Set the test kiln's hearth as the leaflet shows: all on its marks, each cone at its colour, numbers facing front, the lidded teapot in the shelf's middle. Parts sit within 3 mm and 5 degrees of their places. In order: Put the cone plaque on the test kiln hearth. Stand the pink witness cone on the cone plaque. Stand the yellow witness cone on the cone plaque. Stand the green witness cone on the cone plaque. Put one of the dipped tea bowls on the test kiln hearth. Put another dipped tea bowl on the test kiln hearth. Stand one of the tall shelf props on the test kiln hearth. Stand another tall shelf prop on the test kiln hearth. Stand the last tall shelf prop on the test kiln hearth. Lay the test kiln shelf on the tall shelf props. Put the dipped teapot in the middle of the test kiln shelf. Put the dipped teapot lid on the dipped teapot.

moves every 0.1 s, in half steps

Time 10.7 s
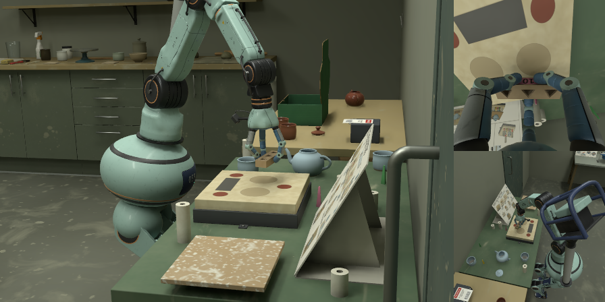C514 R522614700505600499582496557034t500477645i517507644m471515647e481495755

R392516482500476500500i491498496m522489491
R405522484498480499500
R423526487497484501500
R444526491499488502500
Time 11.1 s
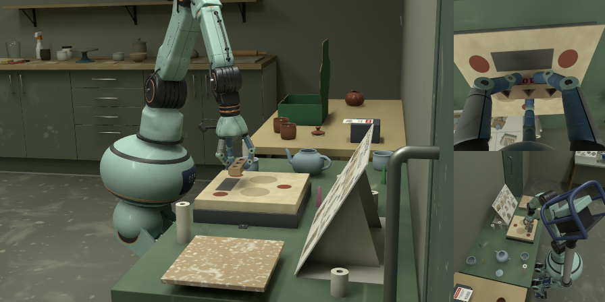C514 R503618697507600500573495568033t500477645i518505644m472516647e475493753

R463526492499492502500i489500496m519487492
R478524495500496500500
R489516499500498500500
R496508500i489501496m519486492
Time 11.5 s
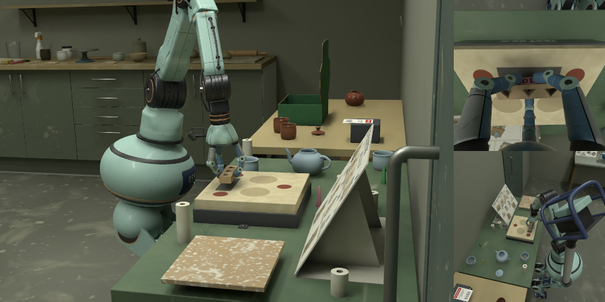C514 R496624695507600500569495572033t500477644i518505644m472516647e475494749

R498502499
hold
R500500500
hold
Ri489502496
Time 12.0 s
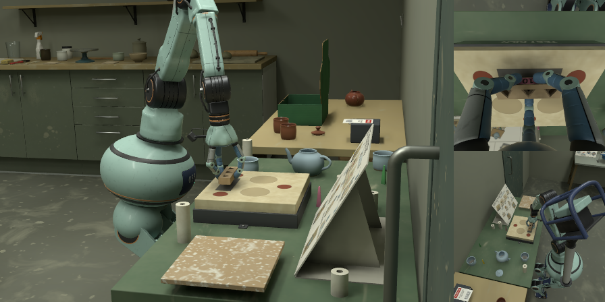C514 R495624695506600500569496572033t500477644i518505643m472516647e475495749

hold
hold
R499502502
R498506504
